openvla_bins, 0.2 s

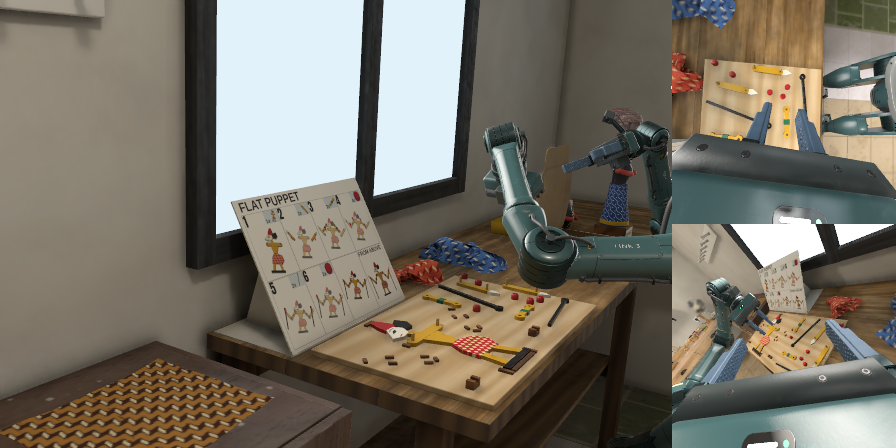R 576 -147 1671, -91 32 -27, -22 19 96, 110. L 395 -7 1514, 33 76 56, 73 17 -66, 34. Base. Camera 514, 4 -98 -22

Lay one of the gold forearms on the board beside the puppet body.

128 128 128 128 128 128 255 135 135 149 109 162 156 79 128 128 128
